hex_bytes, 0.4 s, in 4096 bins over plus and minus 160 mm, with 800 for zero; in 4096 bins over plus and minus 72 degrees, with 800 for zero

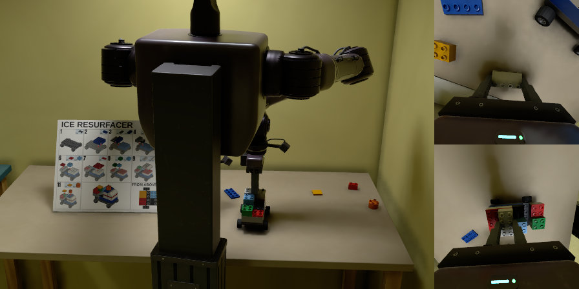R 119 744 1543, 0 100 1, -15 1 -99, 25. L -45 832 1590, 0 100 0, 32 0 -95, 63. Base. Camera 852, 0 36 93, 100 0 0

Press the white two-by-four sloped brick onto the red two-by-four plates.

7FF7F6785800800800FFF8007F38078008008008B6800800800
